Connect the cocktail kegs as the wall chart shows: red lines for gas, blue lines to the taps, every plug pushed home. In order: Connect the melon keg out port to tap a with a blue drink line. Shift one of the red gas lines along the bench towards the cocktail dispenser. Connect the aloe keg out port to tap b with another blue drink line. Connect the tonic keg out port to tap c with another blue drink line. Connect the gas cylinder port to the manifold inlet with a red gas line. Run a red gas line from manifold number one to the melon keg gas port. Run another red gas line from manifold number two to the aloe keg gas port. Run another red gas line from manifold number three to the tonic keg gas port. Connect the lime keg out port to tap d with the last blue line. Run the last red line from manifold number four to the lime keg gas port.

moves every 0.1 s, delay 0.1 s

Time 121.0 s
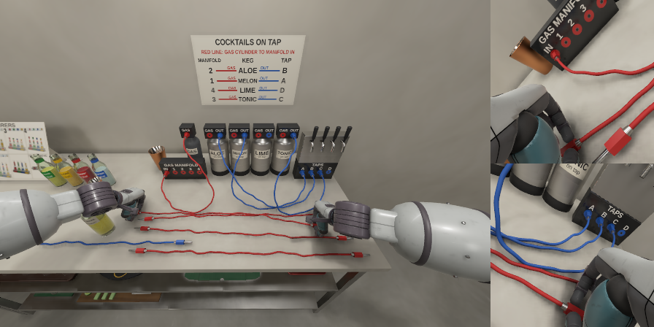C538 R567650342500600499524501597002t525540633i527571635m509555592e658565260 L379649358476597499500499400002t524460633i527428635m509445592e327556244 E500538

Li501507497m500500497
Rt501504499i501495498 Lt501492497m500500498
R499499500t501505498m500500499 L500499500
R496489500 L503492499t501491497i502508496m500500498
R493478500t500507498i501494497m500500498 L506484498
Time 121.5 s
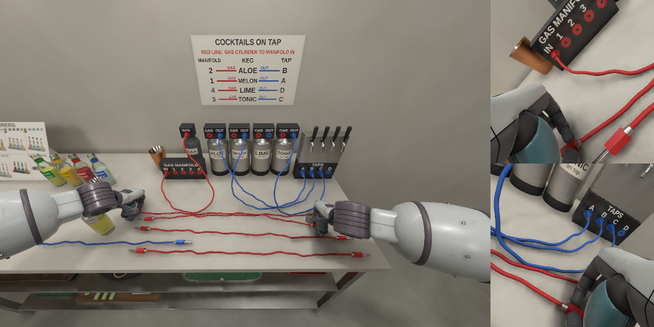C538 R567650342500600499524501597002t524541633i527571636m509555589e658565260 L379649358476597499500499400002t524460633i527429636m509445587e327556244 E500538

R490466500500499500500 L508475495500501500500t501491496i501509495m500500498
R487460501499498500500t501508497i501492496 L509468491500502500500
R484454502499496500500e497486511 L509460484499504500500t502490495i502510494
R480450504499493499500t502509496i502491495m500500499e496484515 L508456477498506500500
R473448510499487499500e493484520 L508454473497511500500t502489495i502511494m500500499
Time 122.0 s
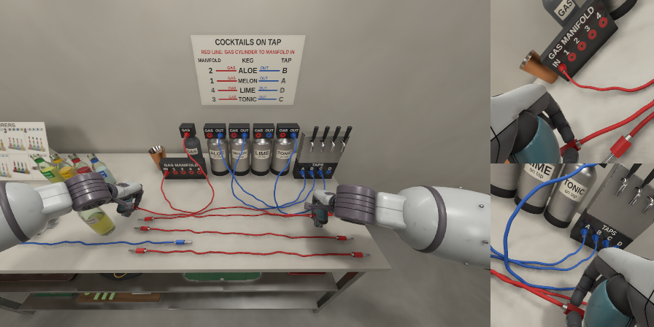C538 R561633342499600499521501598001t524541633i527571636m509555587e658561262 L382636354476597500497499400001t524459633i527429636m509445585e326552239 E500538

R466450516498481499500t501510496i502490495m500500498e489486527 L509457473496516500500
R459456523498476499500e484487534 L510465483495520500500t501488494i502512493m500500498
R455462528498473499500t501511496i502489494e480489538 L512474493494523500500
R452466533498471499500e475488542 L513480501494524500500t502487494i503513493
R451469534498470499500t501512495i502487493m500500499e470489544 L514484505494525501500
